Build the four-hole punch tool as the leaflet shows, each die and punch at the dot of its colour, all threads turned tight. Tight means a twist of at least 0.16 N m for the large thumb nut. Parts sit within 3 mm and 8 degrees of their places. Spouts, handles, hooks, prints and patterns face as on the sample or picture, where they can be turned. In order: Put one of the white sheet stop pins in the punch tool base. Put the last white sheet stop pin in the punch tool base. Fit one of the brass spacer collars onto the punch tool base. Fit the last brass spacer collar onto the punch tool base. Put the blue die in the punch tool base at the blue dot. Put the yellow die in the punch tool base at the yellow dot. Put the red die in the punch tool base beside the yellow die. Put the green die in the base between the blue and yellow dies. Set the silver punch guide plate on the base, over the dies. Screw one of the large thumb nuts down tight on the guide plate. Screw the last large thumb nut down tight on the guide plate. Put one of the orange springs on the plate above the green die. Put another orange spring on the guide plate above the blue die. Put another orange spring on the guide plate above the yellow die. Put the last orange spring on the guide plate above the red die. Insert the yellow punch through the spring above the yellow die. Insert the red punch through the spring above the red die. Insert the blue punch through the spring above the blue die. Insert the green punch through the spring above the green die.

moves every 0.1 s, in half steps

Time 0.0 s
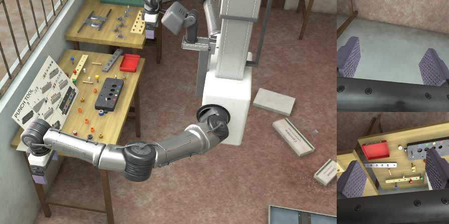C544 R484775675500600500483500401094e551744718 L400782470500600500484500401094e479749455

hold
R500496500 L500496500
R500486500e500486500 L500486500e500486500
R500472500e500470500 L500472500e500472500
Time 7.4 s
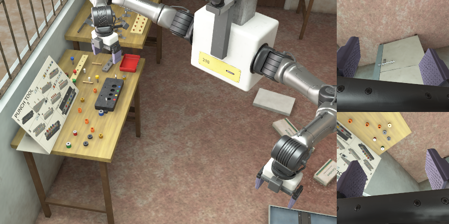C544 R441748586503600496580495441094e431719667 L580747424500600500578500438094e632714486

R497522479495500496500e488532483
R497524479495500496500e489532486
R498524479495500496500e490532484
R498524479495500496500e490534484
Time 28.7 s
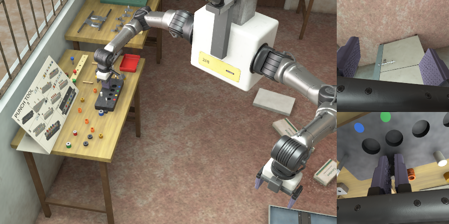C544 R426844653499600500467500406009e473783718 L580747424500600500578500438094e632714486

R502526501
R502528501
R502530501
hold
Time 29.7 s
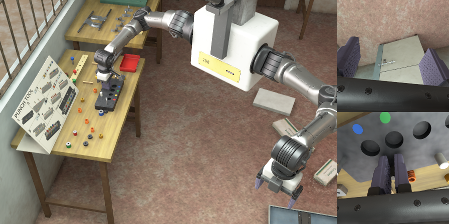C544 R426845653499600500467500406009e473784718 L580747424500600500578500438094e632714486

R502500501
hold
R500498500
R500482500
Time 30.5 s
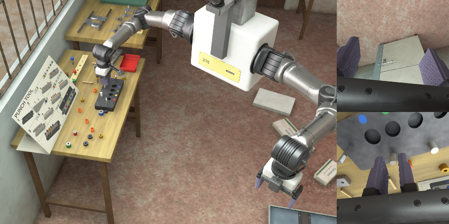C544 R425837653500600500466500406019e473782719 L580747424500600500578500438094e632714486

R439482456
R419496443
R413508440
R422518449e426474437
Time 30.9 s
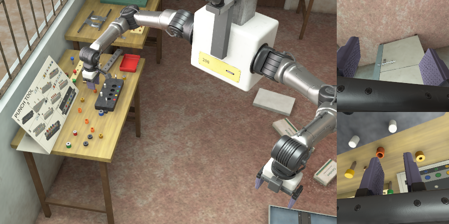C544 R409835642500600500466500406033e455775708 L580747424500600500578500438094e632714486

R433524458e453508441
R450530466
R470534475
R486532487500498500500
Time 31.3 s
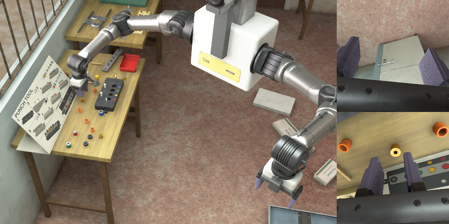C544 R398841634500600500466500406033e448779697 L580746424500600500578500438094e632714486

hold
hold
hold
R499518502
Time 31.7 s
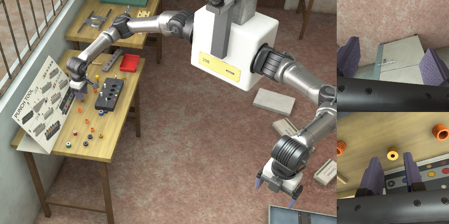C544 R397843634500600500467500406033e448781696 L580747424500600500578500438094e632714486

R499536502
R502544501
R500538500
R500524500
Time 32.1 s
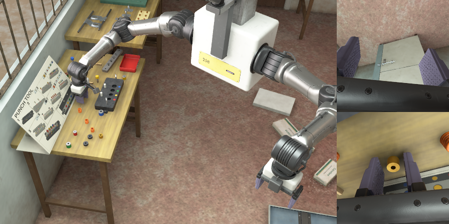C544 R397851634500600500467500406033e449785694 L580747424500600500578500438094e632714486

hold
hold
R500500500500500500467
hold
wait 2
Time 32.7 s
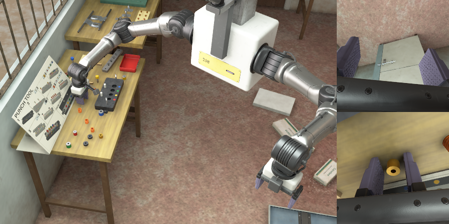C544 R397852634500600500467500406033e449786694 L580747424500600500578500438094e632714486

hold
hold
hold
hold
R500498500
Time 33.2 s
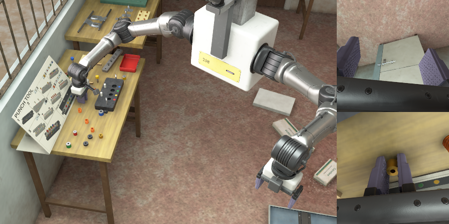C544 R397852634500600500467500406017e449786694 L580747424500600500578500438094e632714486

R500486500
R503470503
R515462516e502466529
R531460528e510456544
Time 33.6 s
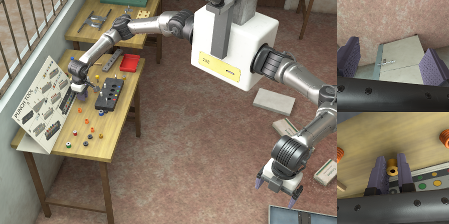C544 R398847635500600500467500406017e449782697 L580747424500600500578500438094e632714486

R549462538e528470555
R555464543e549502556
R562468551e568522558
R571468557e578520560
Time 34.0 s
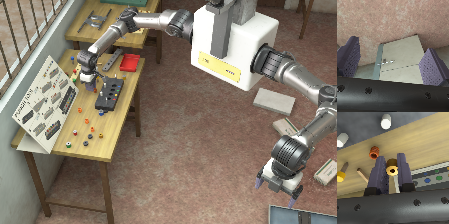C544 R408840643500600500467500406017e459780709 L580747424500600500578500438094e632714486

R574470563
R575470566
R576474564
R573478560e596516544
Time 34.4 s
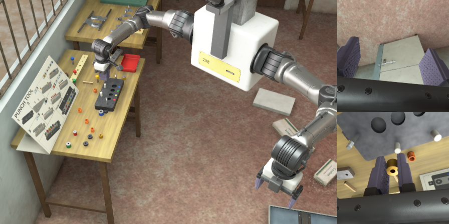C544 R426832658500600500467500406017e478782721 L580747424500600500578500438094e632714486

R562486553e591532527
R546496539e574532512
R528504522
R510508507
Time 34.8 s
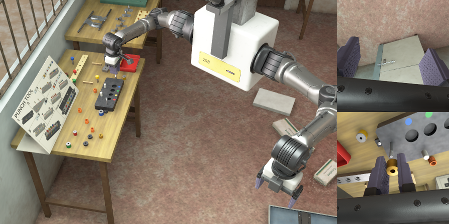C544 R437831667500600500467500406017e493787725 L580746424500600500578500438094e632714486

R502508501
R500506500
R500506500
hold
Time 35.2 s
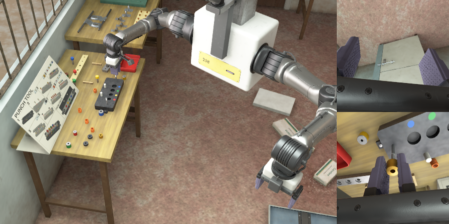C544 R437832667500600500467500406017e494787725 L580747424500600500578500438094e632714486

R498502499
hold
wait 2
R502502501
R502506501
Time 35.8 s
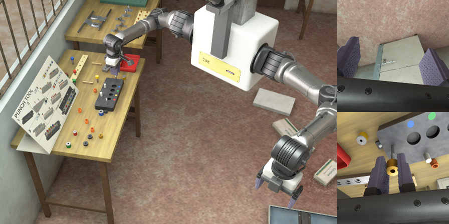C544 R437833667500600500467500406017e494788725 L580747424500600500578500438094e632714486

R502508501
R500510500
R500512500
R500512500
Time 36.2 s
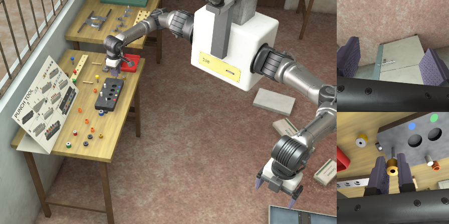C544 R437835667500600500467500406017e494788725 L580747424500600500578500438094e632714486

R500512500
R500512500
R500510500
R500510500
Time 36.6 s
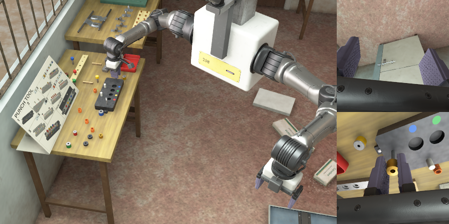C544 R437837667500600500467500406017e494789725 L580747424500600500578500438094e632714486

R500512500
R500512500
hold
hold
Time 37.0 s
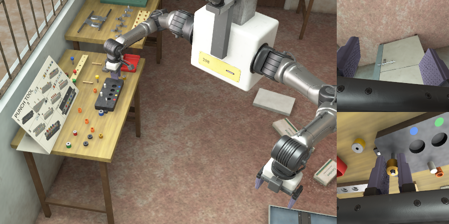C544 R437840667500600500467500406017e494789725 L580747424500600500578500438094e632714486

hold
R500512500
R500524500
R502530501
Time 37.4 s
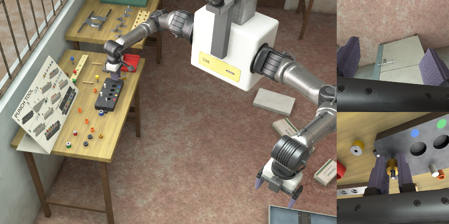C544 R437842667500600500467500406017e494790724 L580747424500600500578500438094e632714486

R500526500499500502510
R500516500
hold
hold
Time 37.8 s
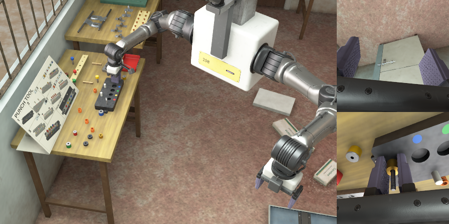C544 R437846667500600500467500406017e495791724 L580747424500600500578500438094e632714486

hold
hold
R500498500
R500482500
